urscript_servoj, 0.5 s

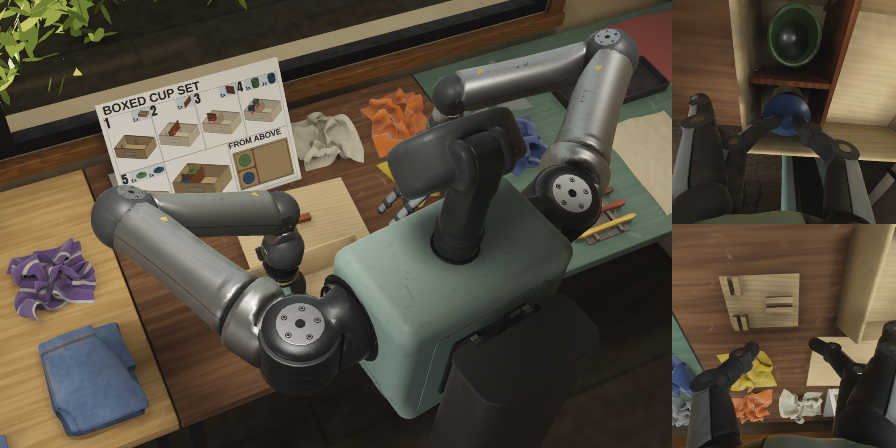R joints 107 60 -124 127 -69 -5 70, 402 -297 176, 0 1 -100, 12 99 1, 57, tips 0 -38 145, 23 103 129, 0 37 147, -23 102 129. L joints 90 22 -118 122 -66 -15 -90, 362 86 104, 1 0 -100, -12 -99 0, 10, tips 0 18 145, 23 -87 142, 0 -10 147, -23 -79 145. Torso joints 792. Base. Camera -416 563 1554, 50 -38 -78, -55 -84 5
servoj([1.8729, 1.0506, -2.1680, 2.2107, -1.2063, -0.0788, 1.2177]) # right
rq_move(139) # right
set_thumb([0.000, -0.038, 0.145]) # right
set_index([0.023, 0.103, 0.129]) # right
set_middle([0.000, 0.037, 0.147]) # right
set_ring([-0.023, 0.102, 0.129]) # right
servoj([1.5733, 0.3839, -2.0546, 2.1213, -1.1462, -0.2533, -1.5774]) # left
rq_move(234) # left
set_thumb([0.000, 0.018, 0.145]) # left
set_index([0.023, -0.087, 0.142]) # left
set_middle([0.000, -0.010, 0.147]) # left
set_ring([-0.023, -0.079, 0.145]) # left
set_torso([0.792])
set_base([0.000, 0.000, 0.0000])

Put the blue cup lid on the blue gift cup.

rq_move(141) # right
servoj([1.5618, 0.3812, -2.0595, 2.1103, -1.1394, -0.2615, -1.5862]) # left
rq_move(254) # left
set_thumb([0.000, 0.010, 0.142]) # left
set_index([0.023, -0.089, 0.140]) # left
set_middle([0.000, 0.001, 0.142]) # left
set_ring([-0.023, -0.078, 0.145]) # left
